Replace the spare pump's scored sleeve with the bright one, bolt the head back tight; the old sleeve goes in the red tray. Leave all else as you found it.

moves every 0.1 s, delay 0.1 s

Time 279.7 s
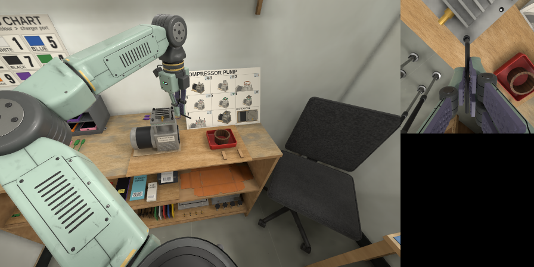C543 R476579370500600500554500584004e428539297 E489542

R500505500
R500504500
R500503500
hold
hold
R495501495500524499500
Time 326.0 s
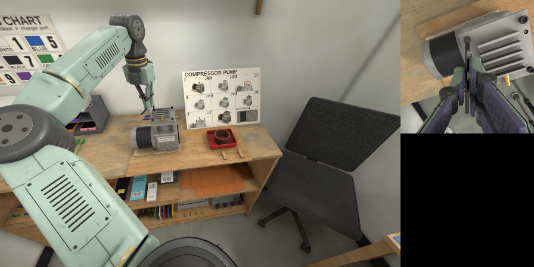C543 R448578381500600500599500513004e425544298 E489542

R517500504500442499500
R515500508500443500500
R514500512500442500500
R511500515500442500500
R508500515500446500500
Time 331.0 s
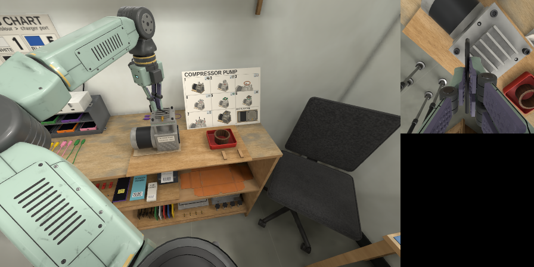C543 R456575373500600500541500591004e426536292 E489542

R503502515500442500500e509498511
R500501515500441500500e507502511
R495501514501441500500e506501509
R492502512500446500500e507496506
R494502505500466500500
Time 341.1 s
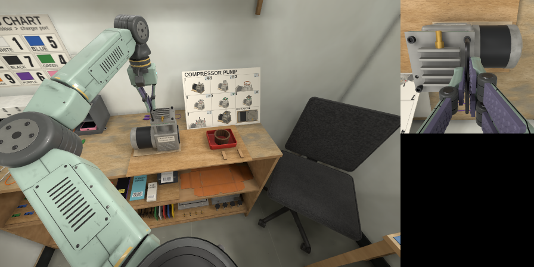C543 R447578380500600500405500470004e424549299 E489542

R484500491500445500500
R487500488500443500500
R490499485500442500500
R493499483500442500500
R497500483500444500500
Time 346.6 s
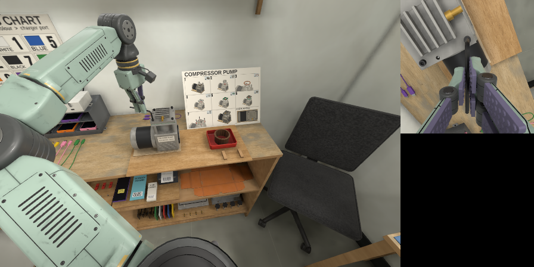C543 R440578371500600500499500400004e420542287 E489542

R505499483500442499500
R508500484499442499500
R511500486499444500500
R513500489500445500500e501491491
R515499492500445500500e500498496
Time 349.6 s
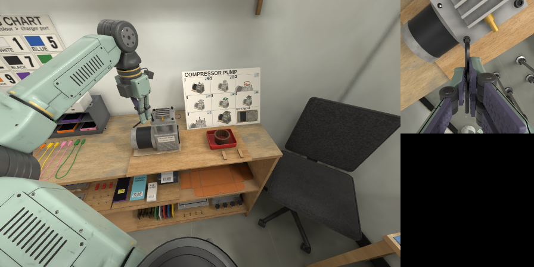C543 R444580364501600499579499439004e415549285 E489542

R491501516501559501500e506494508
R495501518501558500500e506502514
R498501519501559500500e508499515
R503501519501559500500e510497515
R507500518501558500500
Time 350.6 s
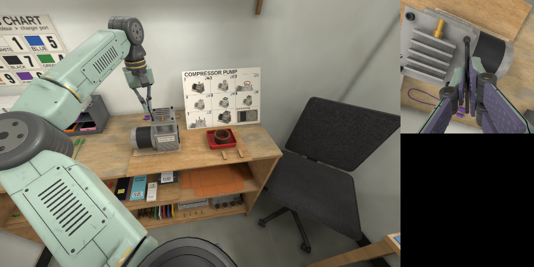C543 R446580380500600500405500467004e424548298 E489542

R503494501500507499500
R493494497501477499500
R487497494500455500500
R484500491500445500500
R487500488500444500500
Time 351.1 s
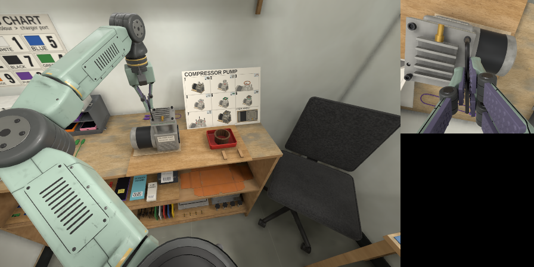C543 R444578379500600500417500444004e423545295 E489542

R490499485500443500500
R493499483499443500500
R496500483499442500500e494492482
R500500482500442500500
R504500482500442500500
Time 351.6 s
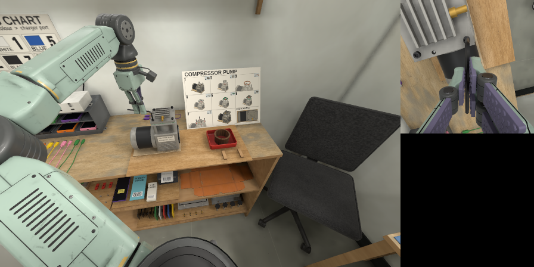C543 R441578370500600500518500402004e420540285 E489542

R508500483500443499500
R511500486500443499500e500489487
R513499489499444500500e501493492
R515500492499445500500e500499498
R516500495500446500500e500500500
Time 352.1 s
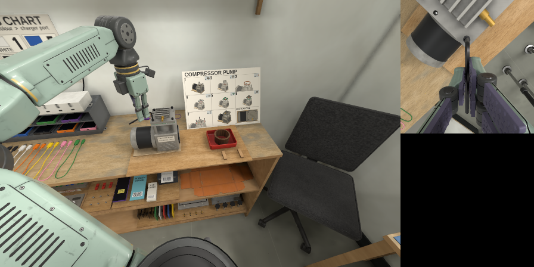C543 R446578363500600500590500457004e420535279 E489542

R517500499500445500500e500503505
R518499502500444499500e500507510
R517500506500443499500e503505512
R516500509500442500500e504505515
R513500512500442500500e507501516
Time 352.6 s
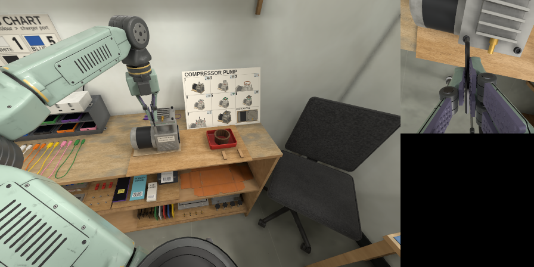C543 R455578364500600500583500556004e421537284 E489542

R510500515500443500500e507503517
R506501511500459500500e505503512
R503503505500482500500
R500504500
R500505500
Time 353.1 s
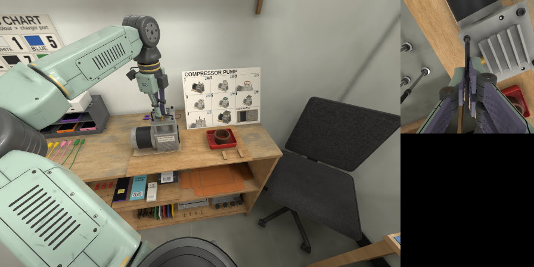C543 R459579369500600500529500596004e423538289 E489542

R500505500
hold
hold
R496501493500524499500
R492500487500548500500
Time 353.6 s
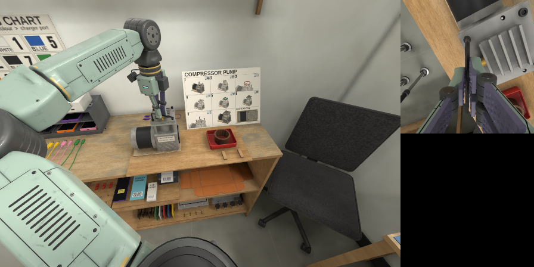C543 R458580368500600500541500591004e421540288 E489542

R488500487500557500500
R486500489499557500500
R483500492500559500500
R482501496500559500500e494507493
R481501500500558501500e496504495
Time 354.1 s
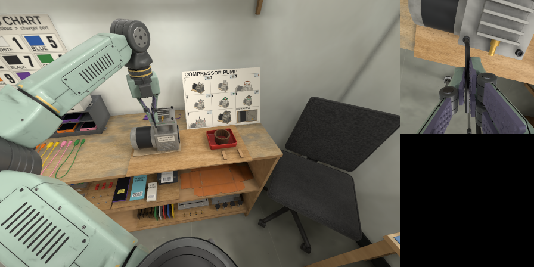C543 R451580362501600500598499518004e416548284 E489542

R482501504500558501500e497507499
R483501508500559500500e500502502
R485501511501557500500e502499504
R488501514501558501500e505495506
R491500516501558501500e506498511
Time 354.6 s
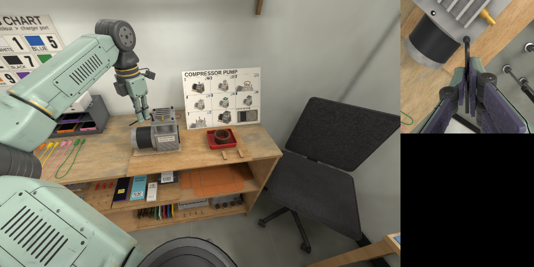C543 R442580366501600500555499416004e416548285 E489542

R495500518501559501500e508495512
R499501519501559500500e508498514
R503501519501558500500e508504517
R507501518501559500500e509500516
R511501516501559500500e510496514
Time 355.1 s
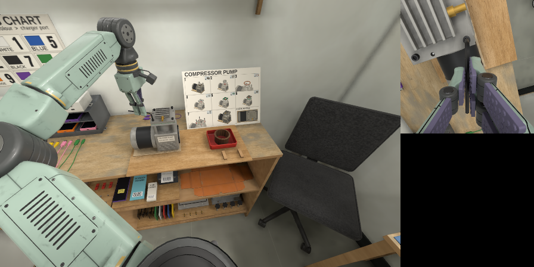C543 R441580376500600500452500413004e421548293 E489542

R514500513500558500500e509500514
R516501510500558500500
R516500507500554499500
R510497503500531499500
R502494500500504499500
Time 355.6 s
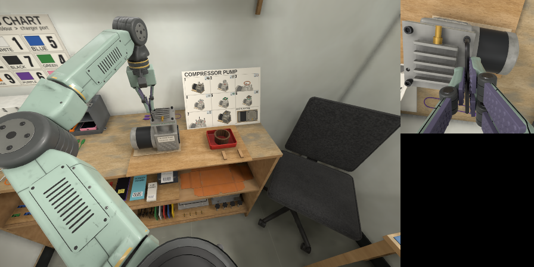C543 R448580381500600499401500484004e424550299 E489542

R492493497501474500500
R486497494500453500500
R485500491500445500500
R487500488500443500500
R490500485500444500500
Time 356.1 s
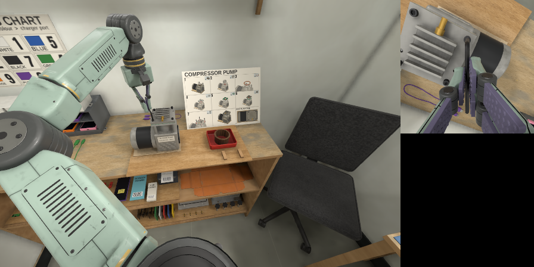C543 R442578377500600500440500420004e422546294 E489542

R493500483500443500500
R497500482499443500500
R501499482500443499500e495491482
R505499483500442499500
R508500484500443500500
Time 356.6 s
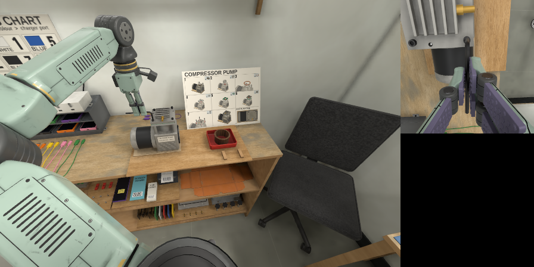C543 R441578368500600500541500409004e419540283 E489542

R511500486499444500500
R513500489500444499500e501491491
R515499492500445499500e501495495
R516500495500445500500e500500501
R517500499499445500500e499506508
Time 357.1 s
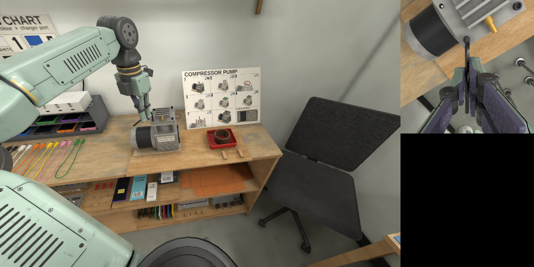C543 R449578362500600500599500488004e419536279 E489542

R518500502499444500500e502503509
R517500506500443500500e504502512
R515500509500442500500e505503514
R513500513500442499500e505507517
R510500515500445500500e508500515
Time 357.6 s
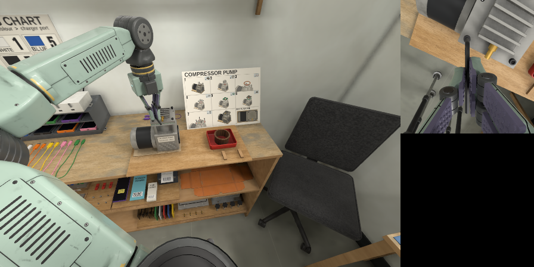C543 R457578366501600500560500580004e421538286 E489542

R506501511500461500500
R502502504501485500500
R500505500501497500500
R500506500
R500504500
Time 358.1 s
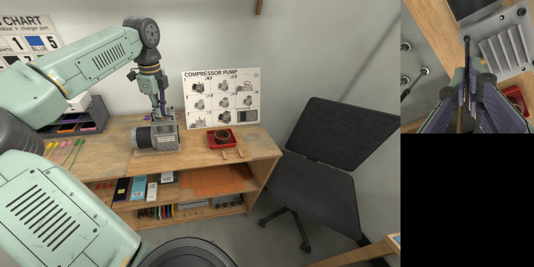C543 R459580369500600500529500596004e423537288 E489542

hold
hold
R496501493499524500500
R492500487499548500500
R488500487500557500500
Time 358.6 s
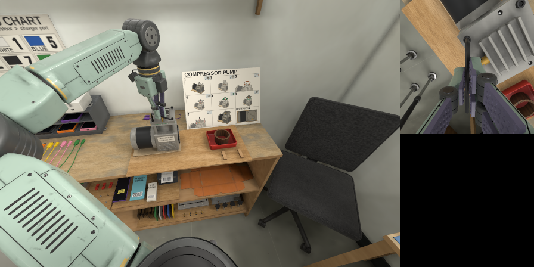C543 R456580365500600500567500574004e420540286 E489542

R486500489500558500500
R483501492500558500500
R482501496500557500500
R482501500500558500500e496509499
R482501504500556501500e499502499
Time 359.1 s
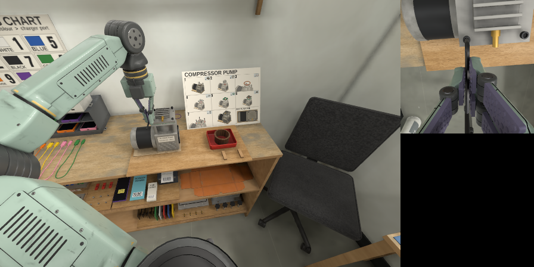C543 R448580362501600500599499486004e415549284 E489542

R484501507500556501500e500502502
R485501511501557501500e502499504
R488501514501557500500e505494505
R491501516501559500500e506495508
R495500518501558501500
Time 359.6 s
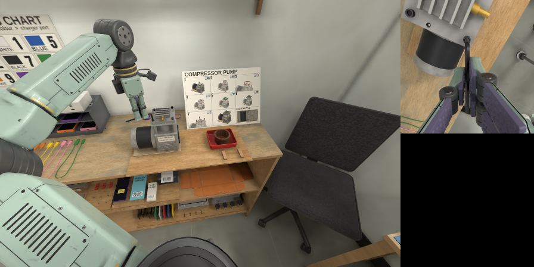C543 R441580368501600499536499407004e417548286 E489542

R499500519501557501500e508499515
R503501519501558500500e509497515
R506501517501558500500
R510501516501557500500
R513501514500558500500e510499514
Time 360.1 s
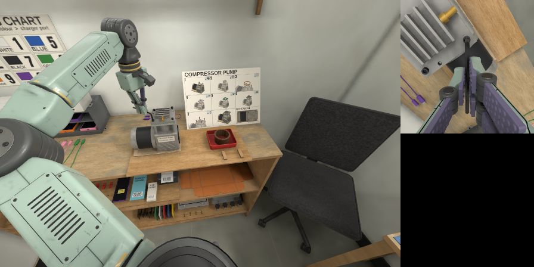C543 R443580378500600500428500431004e421549295 E489542

R516501511500559500500e509495509
R517500507501556500500
R511497503500534499500
R503494501500507499500
R493494497500477500500
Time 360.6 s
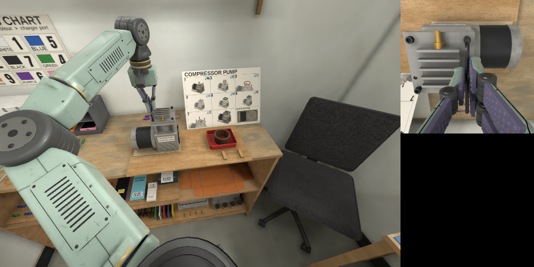C543 R448579381500600500401500484004e424548299 E489542

R486497494500453500500
R484500490500442500500
R486500487500442500500
R490500484500440500500
R494499483500441500500
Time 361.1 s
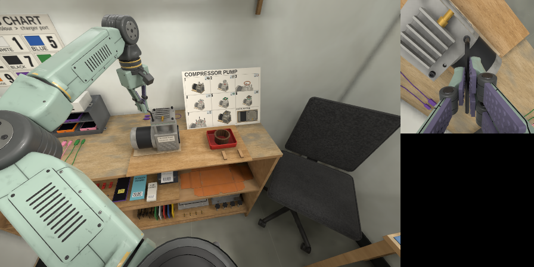C543 R441579375500600500460500408004e421544291 E489542

R497500482500441500500e494492481
R501500481500441499500e495490481
R505500482500441499500
R509499483499440500500
R513499487499442500500
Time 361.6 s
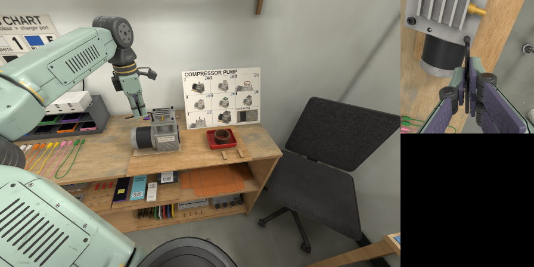C543 R443579365500600500564500423004e420536280 E489542

R514500490500443500500e503490492
R516500493500443499500e500499497
R517500496500443499500e501499501
R518500500500443500500e502501507
R518500504500444500500e501506512
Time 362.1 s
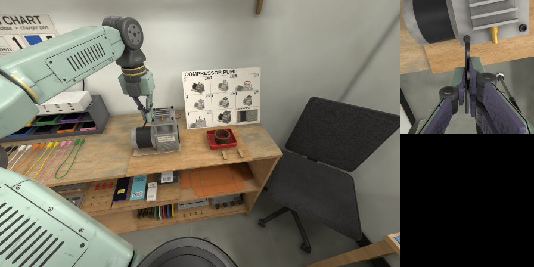C543 R452578363500600500596500528004e421533279 E489542

R516500508500443500500e500512517
R514500511500442500500e503510519
R512500514500440500500e504510519
R509500517500441500500e508502517
R505500519500440500500e509502517
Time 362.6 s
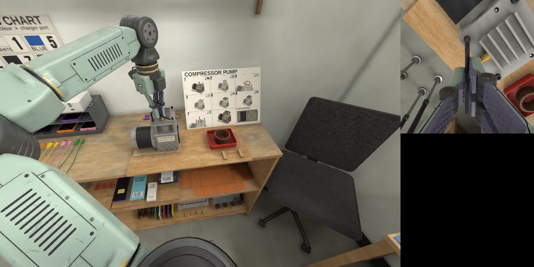C543 R458579369500600500531500595004e423538288 E489542

R501500519500440500500e509499514
R496500518500440500500e510494510
R493500516500442500500
R493500511501457500500
R496499506501479500500
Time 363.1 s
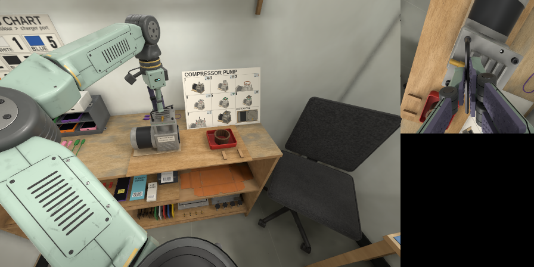C543 R457579378500600500435501576004e428535294 E489542

hold
R500500500
hold
R500501500
R500503500
R500505500
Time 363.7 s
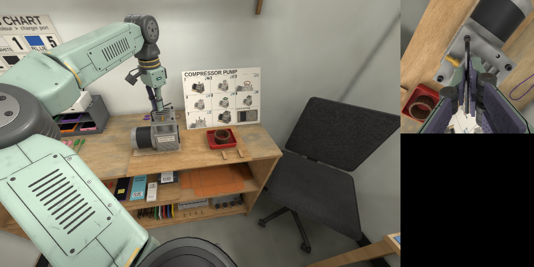C543 R456579378500600500432500573004e428535294 E489542

R500505500
R500504500
hold
hold
R504501493500524500500
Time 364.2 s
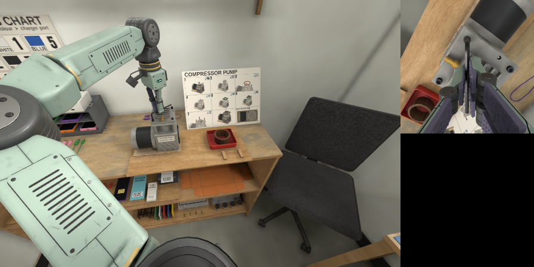C543 R456580378500600500432500573004e428535294 E489542

R508501487500549500500
R506501483500558500500
R503501481499560500500
R498500481499560499500e485519493
R494500481499561499500e485521493
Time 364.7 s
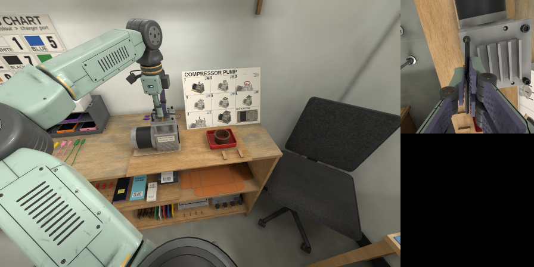C543 R459580369500600500526500597004e421542290 E489542

R490501484499560500500e486521492
R487501486500559500500
R484501490499559500500
R483501493499558500500e494505491
R482501498500557501500e496502493
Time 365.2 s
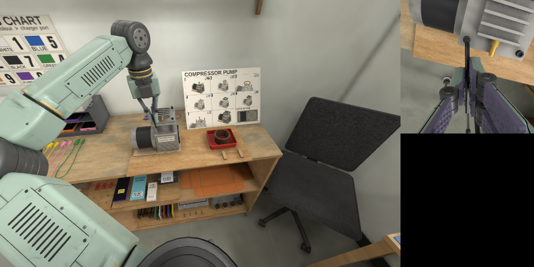C543 R452580362501600500598499521004e416550285 E489542

R481501501500560501500
R482501506500560500500e499503500
R484501509500558500500e501498501
R486501512501558501500e504492503
R489501515501557501500e505496507
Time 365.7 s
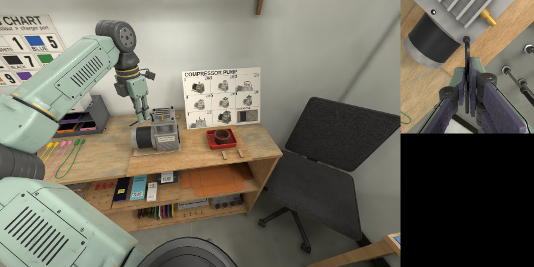C543 R442580366501600500556499417004e415550285 E489542

R493501517501557500500e507493510
R496500519500560500500e508496513
R501500519501559501500e510493513
R505500519501559500500e510496514
R505498513501540500500
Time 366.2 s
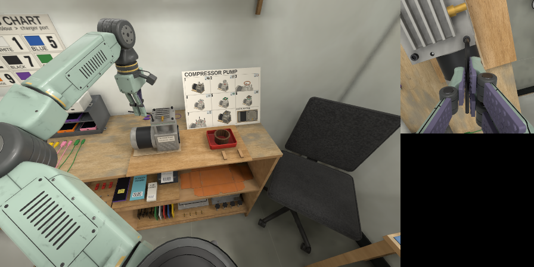C543 R441581376500600499455499411004e420548292 E489542

R502494504501509500500
R499491495501479500500
R498489488501456500500
R501491485500444500500
R504493485500443499500
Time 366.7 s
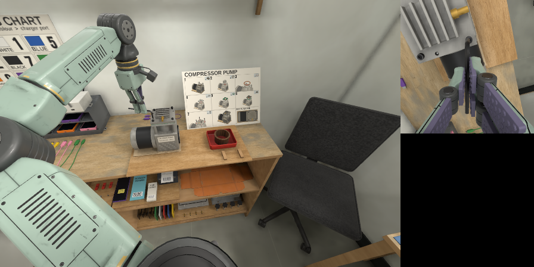C543 R441577371500600500513500401004e420544289 E489542

R508494486499441499500e500488487
R513494488499441500500e502487490
R519496494500441500500e507483495
R525498501500441500500e512480500
R529500506500442500500e516480505
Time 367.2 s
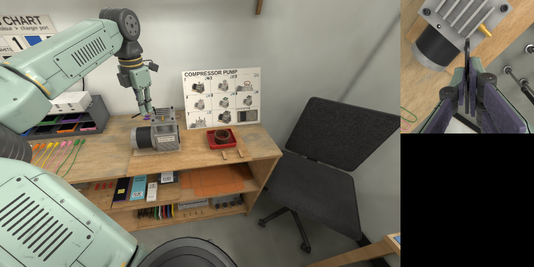C543 R449574368500600500590500456004e423535284 E489542

R530500510500444500500e514489513
R529500513500444499500e509504521
R527500516500445499500e508512526
R527500519500444500500e510516530
R525500522500444501500e516508528
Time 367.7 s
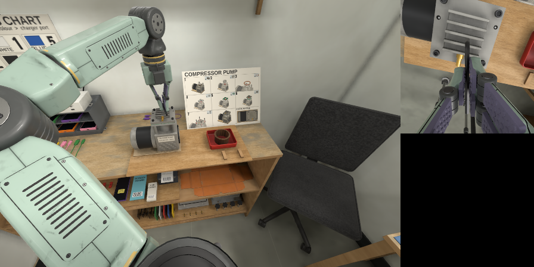C543 R465574375500600499583500556004e429536296 E489542

R522500525500442500500e521498524
R520500528501440500500e524496523
R515500528501441501500e522501523
R508501526501442501500e519505522
R502502524500442500500
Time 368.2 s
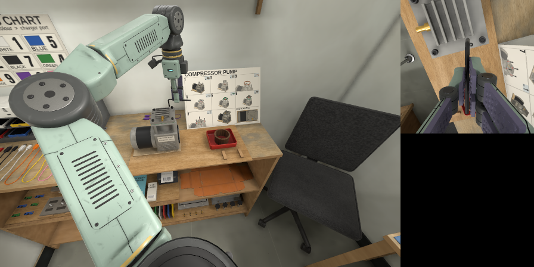C543 R474575391500600499480501598004e440537309 E489542

R497503522500442500500
R497502517501454500500
R500502509501478500500
R501502503
hold
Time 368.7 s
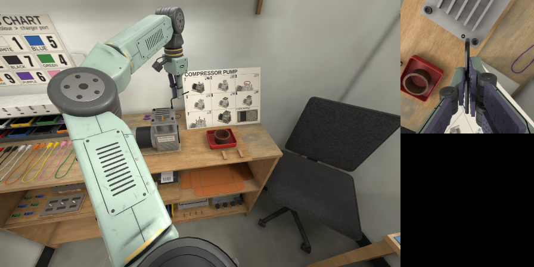C543 R473576397500600500433501574004e446536314 E489542

R500500500
hold
hold
R498502505
R496505509500500501500
R497506507
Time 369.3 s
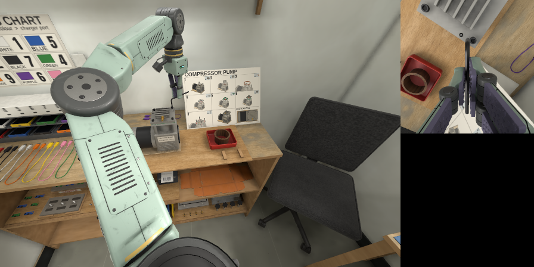C543 R472577399500600499433500574004e447537315 E489542

R500504502
R500504500
R499505500
hold
R500502500
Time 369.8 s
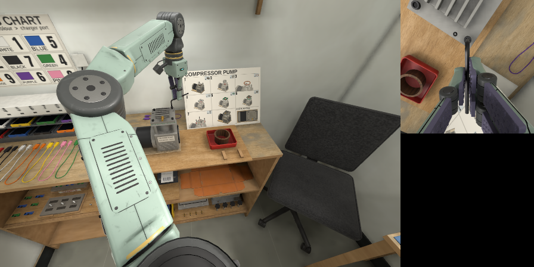C543 R472579400500600500433500574004e447538315 E489542

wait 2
R504501493500525500500
R507500487500550499500
R505500482500560499500
R502500481500560500500
R497500482499560500500
